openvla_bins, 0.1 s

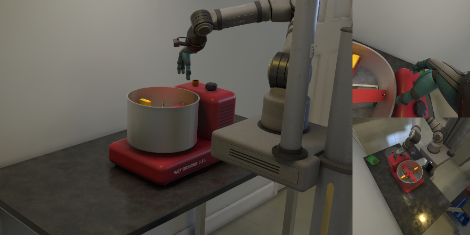R 28 -148 1750, -6 95 32, -27 -32 91, 72, tips 13 -3 104, 20 81 106, 5 82 105. Base. Camera 731, 4 -94 -33

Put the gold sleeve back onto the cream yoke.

136 124 139 128 123 126 227 128 128 128 128 128 128 128 128 128 128 128 128
